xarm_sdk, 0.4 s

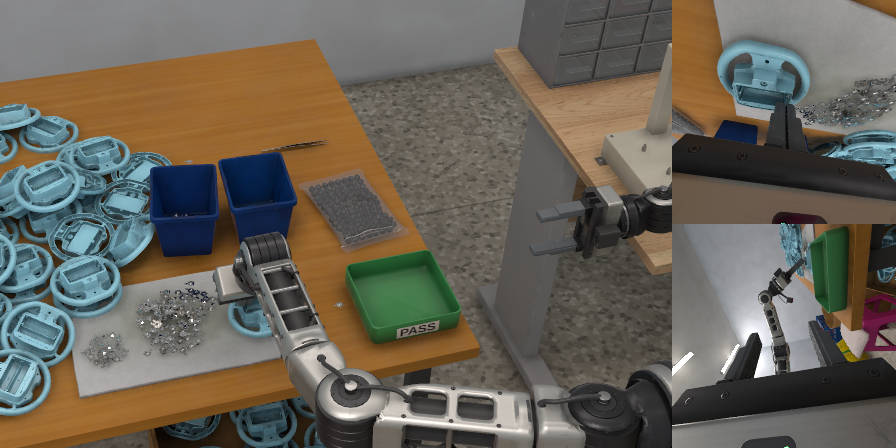R 490 73 134, 0 100 0, 0 0 -100, 60. L 556 538 49, 50 4 -87, -2 100 3, 1. Camera -650 806 1304, 71 -24 -66, -30 -95 3
right.set_servo_cartesian([489.7, 73.2, 134.0, -90.0, -0.2, -0.1])
right.set_gripper_position(466)
left.set_servo_cartesian([556.3, 538.4, 49.0, 177.9, 29.9, -179.6])
left.set_gripper_position(4)

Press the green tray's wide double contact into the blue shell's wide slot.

right.set_servo_cartesian([489.7, 73.1, 133.9, -90.0, -0.2, -0.1])
left.set_servo_cartesian([555.7, 542.7, 48.1, 187.0, 30.0, -175.0])
left.set_gripper_position(1)
